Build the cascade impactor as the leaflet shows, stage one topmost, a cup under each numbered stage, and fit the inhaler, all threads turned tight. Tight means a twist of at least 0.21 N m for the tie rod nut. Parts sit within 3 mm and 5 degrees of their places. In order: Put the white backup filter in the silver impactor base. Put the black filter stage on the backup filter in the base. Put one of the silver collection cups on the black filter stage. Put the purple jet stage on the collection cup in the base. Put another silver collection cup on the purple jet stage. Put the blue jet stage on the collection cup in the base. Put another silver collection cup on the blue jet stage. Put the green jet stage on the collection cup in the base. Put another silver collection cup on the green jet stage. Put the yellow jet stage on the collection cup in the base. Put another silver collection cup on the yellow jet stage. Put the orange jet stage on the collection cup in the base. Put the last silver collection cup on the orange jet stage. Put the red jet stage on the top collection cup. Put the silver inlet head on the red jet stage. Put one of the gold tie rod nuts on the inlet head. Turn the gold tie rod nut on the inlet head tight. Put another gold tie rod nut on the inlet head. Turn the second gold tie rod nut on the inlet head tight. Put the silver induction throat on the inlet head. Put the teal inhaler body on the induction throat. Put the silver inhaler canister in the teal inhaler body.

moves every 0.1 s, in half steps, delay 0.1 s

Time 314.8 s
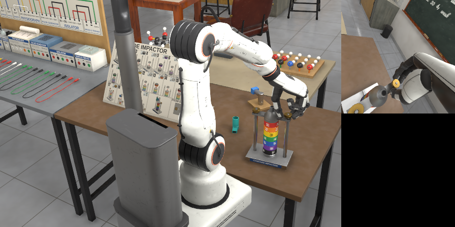C531 R597711589500600500599500511025t522543676i534590677m509589678r486557593l470556584e507601508

R500498500502562500500t501511498i499496499m500496498l501501496
R500500502500586500500r500500496l501501496
R502500502498594500500i499495499m500497499r500500496l501501496
R502500502498598500500m500496499r500501496
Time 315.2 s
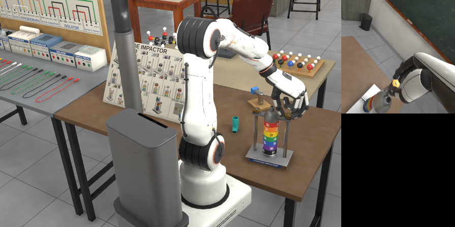C531 R597711590501600501586500449021t521546676i533589678m509587677r486557587l470557578e515602520

R502500500498598502500t501507498i499495499r500501496l500501497
R502502500498594502500t502508498r500501496l500501497
R502502500498596502500t502509498i499495499r500501496l500501497
R502500498498596502500
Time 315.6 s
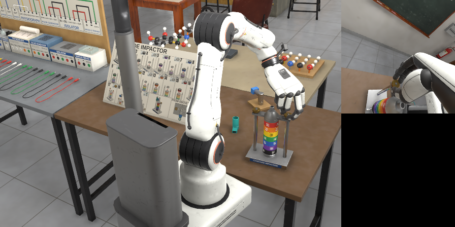C531 R597711590501600501539500408020t521546676i533589678m509587677r486558583l470558575e527606538

R502502498500594502500t502508498r500501498l500501498
R502502498500574502500t501504499i500498500m500499500l500500499
R502500498500542502500t500500499i500501500m500501500r500500501l500500501
R500500496500518502500t500499500
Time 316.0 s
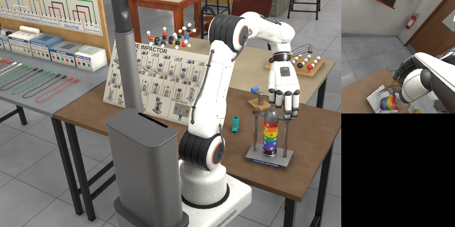C531 R598711590501600500487500401021t520546676i534589678m509587677r486559582l469558574e537612547

Rt500498500i500502500m500502500
R500500498t501498500i500502500m500502500
hold
hold
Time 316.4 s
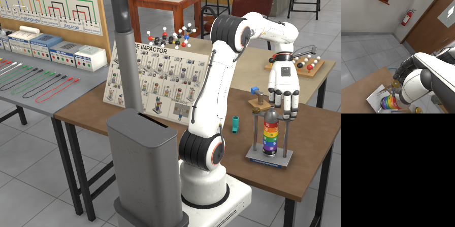C531 R598712590500600500485500401026t521543676i534591678m509589677r486558583l469558575e538612547

R498498496500474500500t500499501m500502501r500498504l500499502
R498498496500436500500t500498501m500503501r500497505
R496498498502412500500l501497505
R496496498502406498500i500501500r500500503l501498505
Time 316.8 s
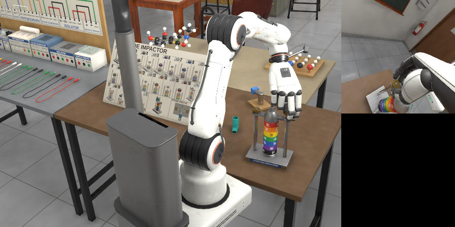C531 R598712590500600500534500406029t521541677i534592678m509592678r486555588l469556579e531608542

R498496498500404498500r500500503
R498496498500406498500r500500503l501500502
R498496498502406498500r500500503l501500503
R496496496502404500500t500501500m500499500r500502504l500500503
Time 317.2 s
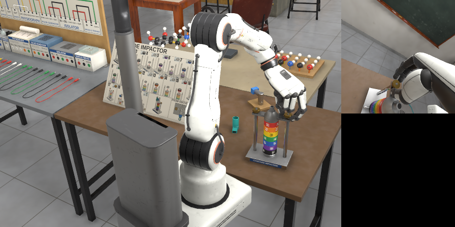C531 R597712590500600500583500445030t521541677i534593678m509592678r486555591l470555582e518602525

R498498496502406498500t500505500i500495500m500495500
R498498496502404498500l500500501
R498496496502428498500i500495500
R500494496504460498500t500502499i500499499m500499499r499500499
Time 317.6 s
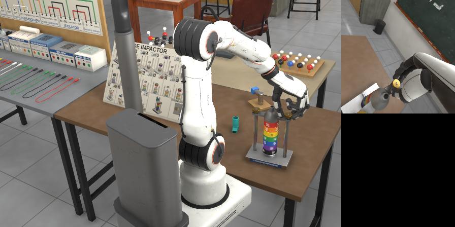C531 R597712589499600499600501507023t521545677i534589678m509589678r486557594l470555584e508601509

R500496500504508498500t501506498i499497499m500497498r499500496l501501497
R498498500502556498500t501510497m500496498l501501496
R500500502500584500500i499496498r500500496
R502500502498596500500t501509498i499494499m500495499r500500496l501501496
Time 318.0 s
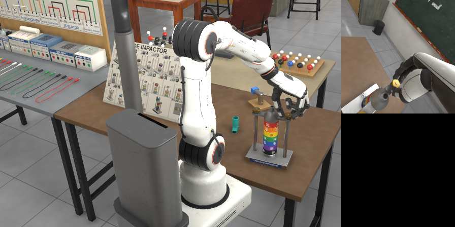C531 R597712590500600501597500476021t521546676i534589678m509588677r486557590l470556581e512601515

R502500500498596500500r500501496
R502500500498596500500i499495499r500501496l501501497
R502500500498598502500t502510497r500501496l500501497
R502500500498596504500t502509498i499497499m500497499r500501496l500501497
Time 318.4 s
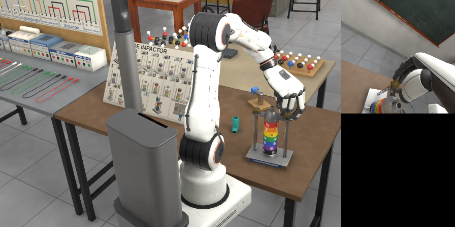C531 R597711590501600501556500417020t521546676i534588678m509587678r486558585l470558577e524605534

R502500500498596502500t502508498m500498499r500501496l500501497
R502500498500596502500t502508498r500501496l500501497
R502500498500576502500t501504499i500498499m500499499r500500499l500500499
R502500498500544502500t500501500i500499500m500499500r500499502l500499502
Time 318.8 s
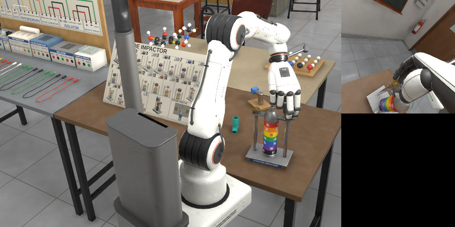C531 R598712590501600500493500400021t520546676i533588678m509587678r486559581l469559573e536611546

R500500498500498502500t500499500i500501500m500501500l500499502
R498500496500446502500t500498500i500502500m500501500r500500502
R498498496500414500500t500498500i500503500m500502500
R498496498502406500500t500498500i500503500m500502500
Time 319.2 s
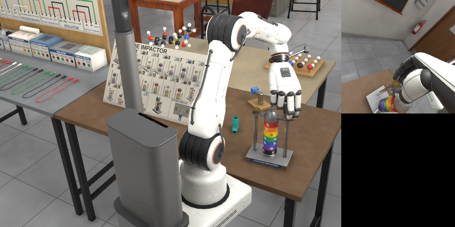C531 R598712590500600500523500403025t520543677i534590678m509589678r486558584l469558575e531608542

R496496498502404500500t500498500m500502500
R496498496500406498500m500502500l501500501
R498496496502406498500m500502500r500499503l501500502
R498496498502406498500t501499500l500500504
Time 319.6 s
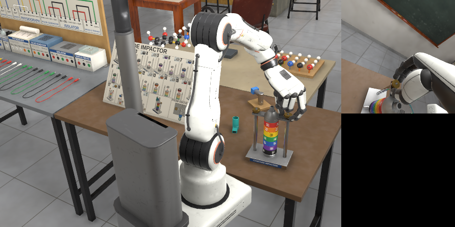C531 R597712590499600500582501443029t520541676i534592678m509592678r486558585l469558576e519602525

R498496496502406498500t501505500i500495500m500496500r500499509l501498508
R498498496502406498500t501504499i500498499m500497499
R498496496504426498500t500502500i500499500m500498500l501498505
R500496496504458498500t500501500i500499500m500499500
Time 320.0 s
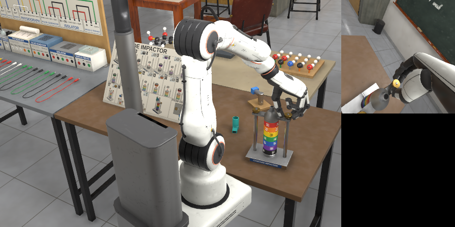C531 R597712589499600499600501510025t521544676i534591678m509590678r486557593l470556584e508601509

R500496498502504498500t500504499i500496499m500497499r499501499l500500499
R500500500502552500500t501509498i499494499m500495498r500500496l501500496
R500500502500582500500t501510497m500495498
R500500502500596500500t501508498i499495499r500500496l501501496
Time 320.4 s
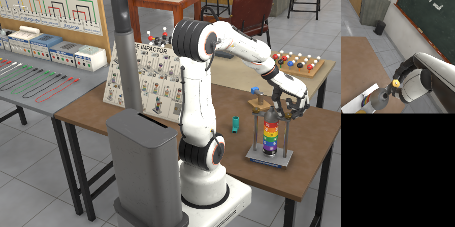C531 R597711590500600501595500470020t521546676i534589678m509588677r486557590l470556581e512601514

R500500502498598500500t501508498i499494499r500500496l501501496
R502500500498598500500r500500496
R502500500498596502500r500501496l500501497
R502500500498596502500t502509498i499496498r500501496l500501497
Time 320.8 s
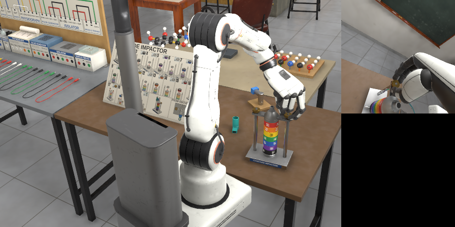C531 R597711590501600501551500414020t520546676i534588678m509587677r486557585l470557577e523604533

R502500498498598502500
R502500498498596502500r499501496l500501497
R502500498500580502500t502505499i499498500m500498500r500500499l500500499
R502500498500550502500t500501500i500500501m500499500r500500501l500500501
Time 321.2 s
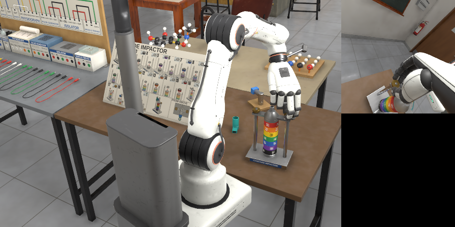C531 R598712590501600500495500400020t520546676i534588678m509587677r486558581l470558574e535611546

R500500496500522502500t500499500i500501500m500501500
Rt500498500i500502500m500502500r500500502
Rt500498500i500502500m500503500
Rt500498500i500502500m500503500
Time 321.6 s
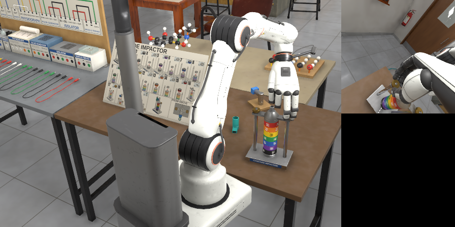C531 R598712590501600500486500401025t520543676i534590678m509590678r487557584l469558576e537612547

Ri500502500
R498498498500484500500t501499500i500502500r500500502l500499502
R498498498502446500500t501499500m500501500r499501505l501498504
R498498498502414500500t501498500r499500506l501498504
R496496496500404500500r500500506l501498504
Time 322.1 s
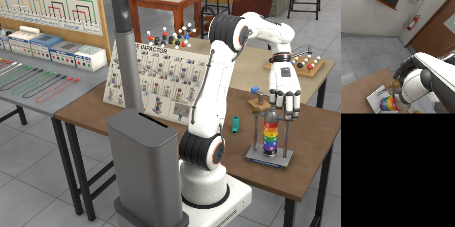C531 R598712590500600500513500401029t521542676i534592678m509592677r486558587l470556579e531609542

R498496498500406498500r500500503l500499503
R498496498502406498500r500500503
R498496496502406498500r500500502l500500502
R496496496502404498500l500500502
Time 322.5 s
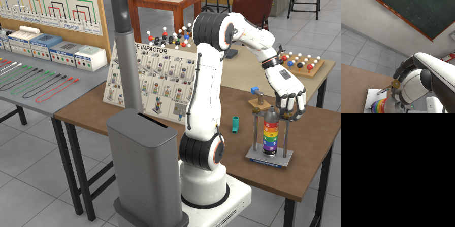C531 R597712590499600500576501435030t521540676i534592678m509592677r486557592l470555582e519602526

R496496496502406498500t501504501i500495500m500496501r500500501
R498496496502406498500
R498496496502422498500t500504500m500496500
R500496498502454498500t500501499i499499499m500500499l501501500
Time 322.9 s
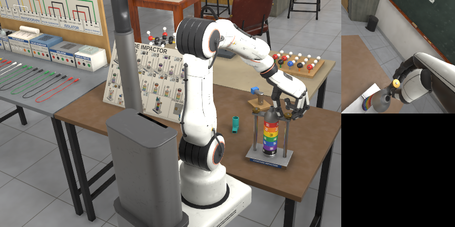C531 R597712589499600499600501499024t521544677i534589679m509589679r486557593l469555584e509601510

R500498500502498498500t500502499i499497499m500498499
R498500500502548498500t500501500
R500500500502580498500t500505499i500496499m500496499r500500499
R500500500500592500500t501509498i499494498m499495498r500500496l500500496
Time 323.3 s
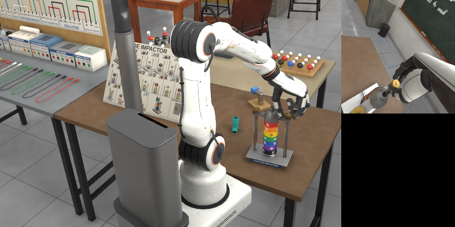C531 R597712590500600501599500488023t521545676i534589678m509589678r486557594l470556584e512601514

R500500500498596502500t501511497i499493498m499495498l501500496
R500500502498596502500r500500496
R500500500498596502500m500497499r500500496l501501496
R500500500498596502500r500500496
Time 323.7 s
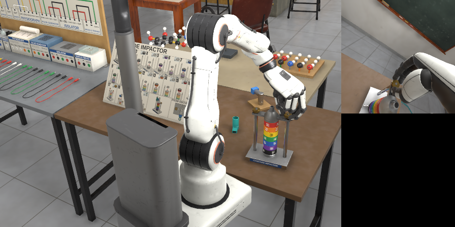C531 R597712590501600501567500426020t521546676i534588678m508586677r486557589l470556580e523604533

R502500500498596502500r500501496l500501497
R502500498500596502500r500501496l500501497
R502500498500582504500t501506498i499496499m500498499r500500498l500500498
R500500498500552504500t501501500i500499500m500499500r500499501l500500501
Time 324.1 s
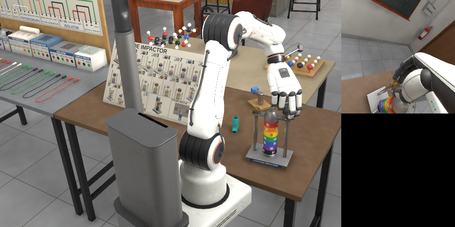C531 R598712590502600500502500400020t520546676i534588678m509586677r486558584l470557576e535611546

R500500498500508502500t501499500i500501500m500501500r500499503
R498500496500456500500t501498500i500502500m500502500
R498500496502418500500t500498500i500503500m500503500
R498496498502406500500t500498500i500503500m500503500
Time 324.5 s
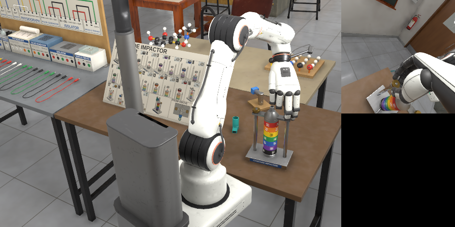C531 R597712590500600500511500401024t521543676i534589678m508588677r487557586l470557577e531609542

R498496498500404500500
R498496498500406498500t500499500i500501500
R498496496502404498500t500499500i500501500m500501500r500500503l500500502
R498496496502404498500t500499500m500501500r499501505l501498504
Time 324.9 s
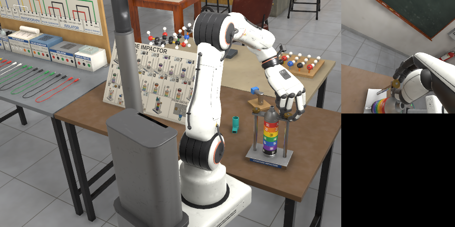C531 R597712590500600500574500433028t521542676i534592678m508591677r487557587l470557577e519603526

R498498496502404498500t500504500i499495500m500496500r499500507l500498507
R498498496502406498500t501503500i499498500m500499500r499500504l500499505
R498496496502420498500t501500500r500500503l500500503
R498496496502450498500t500499500i500499500m500501500
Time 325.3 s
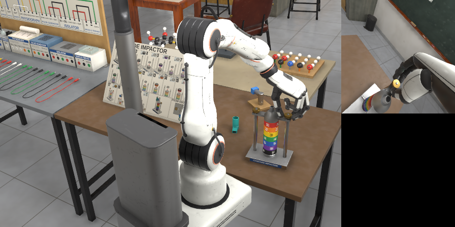C531 R597712590499600499600501504024t522544676i533590678m508590678r486557593l469555584e509601510

R500496498504494498500t500504499i500496499m500498499r500500499l501500499
R500498498502542500500t500509498i500494499m500495499r500500496l501500496
R500498500500578500500t501511497i499493498m500494498
R502500502500592500500t501508498m500496499r500500496l501501496
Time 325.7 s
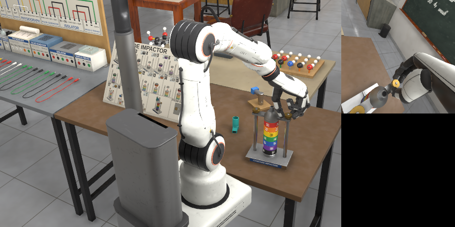C531 R597712589499600501600501490021t521546676i534589678m508588677r486557591l470556582e511601513

R502500502498596500500t501508498r500500496l501501496
R502500500498594500500r500500496
R502500500498596502500t502509498r500501496l500501497
R502500500498596502500r500501496l500501497
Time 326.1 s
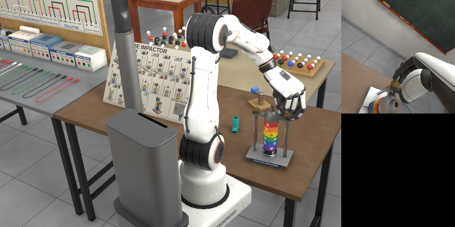C531 R597712590501600501568500427020t521546676i534588678m508587677r486557587l470557578e523604532

R502500498498596502500
R502500498498594502500r500501496l500501497
R502500498500584504500t502506498i499497499m500498499r500501498
R502500498500556504500t500502500i500499500m500499500r500500501l500500501
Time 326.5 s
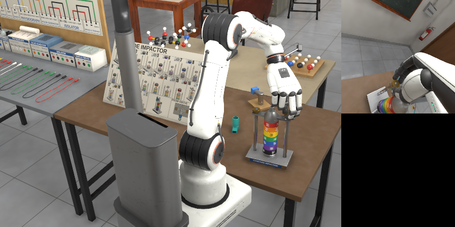C531 R597712590501600500496500400020t521546676i534588678m508587677r486558582l469558574e535611546

R500500496500524502500t500499500i500501500m500501500
R500500496500508500500t500499500i500502500m500502500
Rt500498500i500503500m500503500
R500500498m500503500
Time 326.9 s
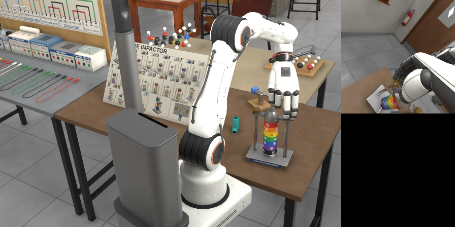C531 R598712590501600499485500401023t520544676i534590678m508588677r486558584l469558576e538612547

Rt501498500
R498498498502488500500i500501500
R498498498502452500500r500500503l500499502
R498496496500418500500t500499500m500501501
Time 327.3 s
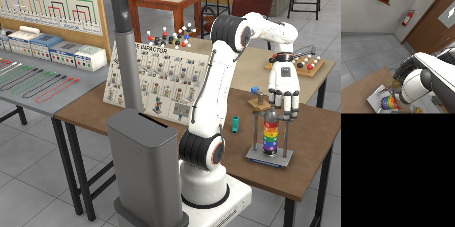C531 R598712590500600500493500400028t521542676i534592678m508591677r486558584l469558576e535611545

R496496498500406500500t500499500m500502501l500499502
R498496498500404498500r500500503l500500502
R498498498500404498500l500500502
R496496496500402498500r499500503l501500502
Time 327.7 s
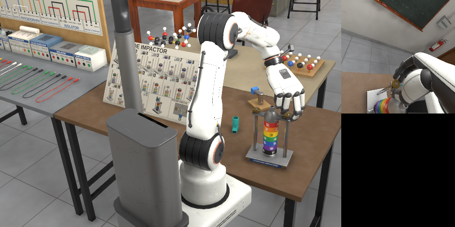C531 R598712590500600500559500419029t521541676i534592678m508592678r486557588l469557579e523604532

R496496496502406500500r499500503l501500502
R498496496502406500500t500503501i500496500m500496500r500500505l501499505
R498498496502404498500i500495500m500495500r500500504
R498496496504418498500t500504500
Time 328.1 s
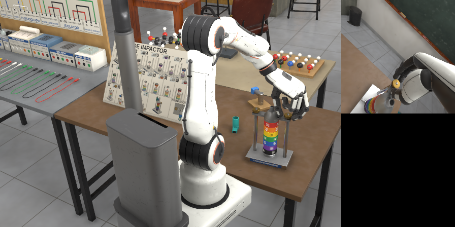C531 R597712590499600499599501489025t521543677i534589678m508589678r486557593l470556584e511601513

R498496496504448498500t500502499i499499499m500500499
R500498498502488498500t500501500i499499500m501499500
R500498500502538498500m501500500
R500498502502576498500t500504499i500496499m500498499r500500499l500500499
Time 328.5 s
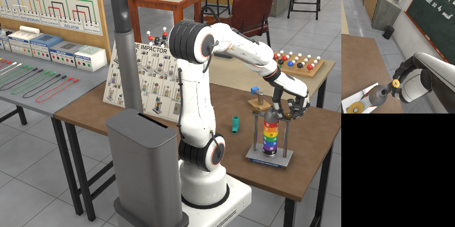C531 R597712589500600500600500506024t521544677i534590678m509589678r486557594l470556584e509601510

R500500502500592500500t501508497i499494498m499496498r500500496l500500497
R500502500498594502500t501510497i499494498m499495498l501501496
R500502500498596502500m500496499r500500496l501501496
R500500500498596502500i499494499r500500496l501501496
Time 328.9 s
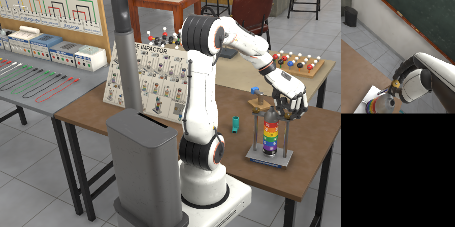C531 R597712590501600502581500442020t521546676i534588678m508587677r486557590l470556581e520603527

R500500500498596502500t502510498r500500496
R502502500498598502500i499494498r500501496l501501497
R502502498498594504500r500501496l500501497
R502502498500588504500t501506498i499496498m500498499r500500498l500500498
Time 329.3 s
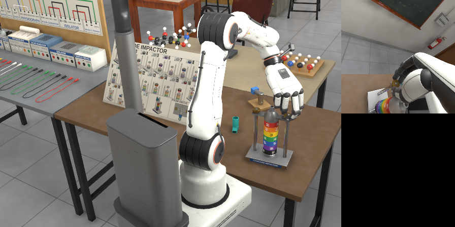C531 R597712590502600500522500402020t521546676i534588678m509587677r486558586l470557577e532609543

R502500498500558502500t500502499i500499500m500499500r500499501l500499501
R500500498500518502500t500499500i500501501m500501500r500499503
R498500496500464502500t501499500i500502501m500501500r500500502
R498500496500424500500t501498500i500502500m500502500
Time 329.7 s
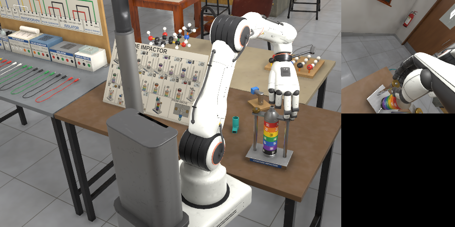C531 R598712590501600500493500400022t520545676i534589679m509588677r486557586l470557577e535611546

R496498498502408500500t500498500i500503500m500503500
R498496498502406500500t500497500i500503500m500504500
R498496496500406500500m500502500
R498496496500404498500t500499500i500502500r500500501l500500502
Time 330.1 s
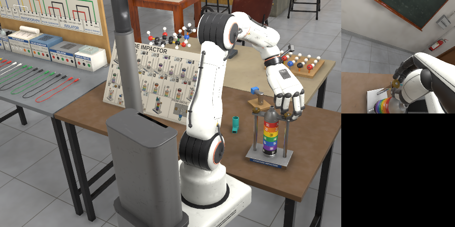C531 R597712590499600500558500419029t521542676i534592679m509591677r486557587l470557578e523604532

R498496498502406498500i500501499r500500503
R498496498502408498500t501503500i500494499m500498500r500500507l501499507
R498498496502406498500t501504501m500496501l501499506
R498498494504414498500t500504500i500495500
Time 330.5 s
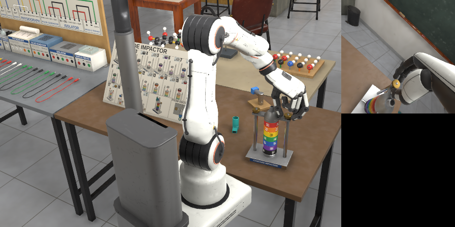C531 R597712590499600499597500478027t521542676i534591678m509591677r486557592l470556582e512601514

R498496494504444498500t500501500i499500500m500500499l500500501
R500498496502482498500t500504498i499499499m500499498r499500498l500500498
R500498500502534500500t501508497i499496498m500497498r500500496l501500496
R500498502502574500500t500505499i499497499m500498500r500500496
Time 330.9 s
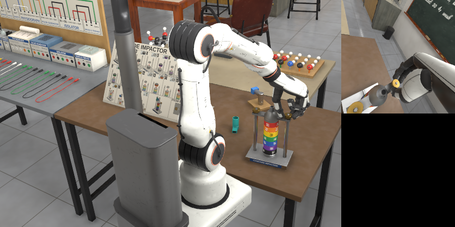C531 R597712589499600500600501500021t522546676i534590678m509588677r486557592l470556583e509601510

R500498500500590498500t500502499r500500496l501501496
R502498500498594500500t501503499r500500496l501501496
R502500502498596502500t501505499i499496499m500499499r500500496
R502502502498596502500t502507498m500499499r500501496l500501497
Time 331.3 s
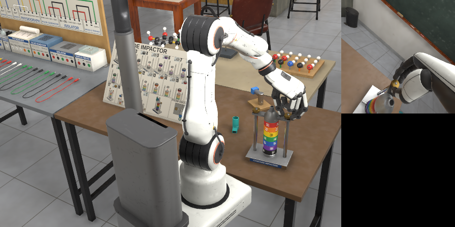C531 R597712590501600501582500443022t520545676i533589678m509587677r486557587l471557578e519603526

R502502502498596502500t503508498m500498499r500501496l500501497
R502502500498594502500r499501496l500501497
R504502498498596502500t503508498i500495499m500497499r499501496l500501497
R504502498500592504500t502506499i500496499m500498500r500501498
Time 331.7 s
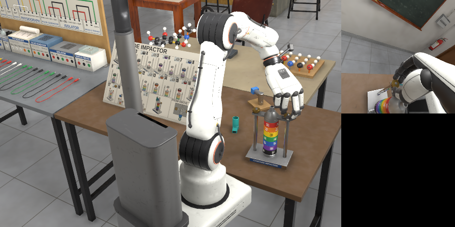C531 R597712590502600500524500403021t520546675i533589678m509587676r486558583l470558575e532609543

R504502498500562504500t501502500i500499500m500499500r500500501l500500501
R502500496500530502500t500499500i499501500m500501500
Ri499502500m500502500
Rt501499500i500502500m500502500r500500501
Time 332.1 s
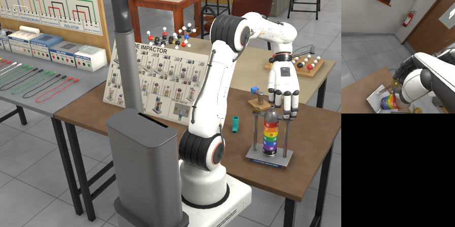C531 R597712590501600499485500401023t519544676i533590678m509588677r486558583l469558575e537612547

hold
hold
R500500498502460500500
R498500498502420500500
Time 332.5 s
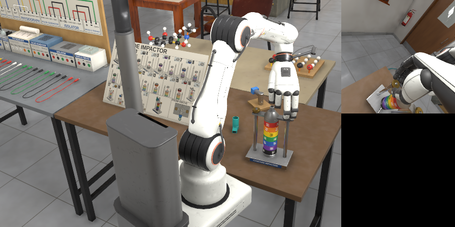C531 R598712590500600500489500401025t520543676i533591678m509589677r486558584l469558575e536611546

R494496498500404500500
R496494498500404498500
R498496498500404498500
R498496496500404498500t500501499
